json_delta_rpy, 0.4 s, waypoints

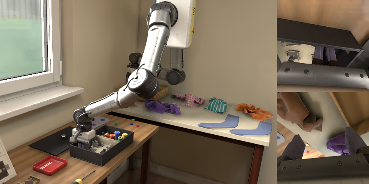R 291 -312 198, 0 0 -100, -62 -78 -1, 94. L 320 463 31, 0 1 -100, 98 -21 0, 5. Base. Camera -171 1535 638, 22 -94 -26, -97 -24 6

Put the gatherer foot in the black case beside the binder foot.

{"right": {"position": {"x": 0.2, "y": -0.2, "z": -0.3}}, "left": {"position": {"x": 0.1, "y": -0.1, "z": -0.1}, "rotation": {"roll": -0.1, "pitch": 0.2, "yaw": 0.0}, "grip": 0.22}, "base": {"forward": 0.1, "left": 0.0, "turn_left": 0.0}}
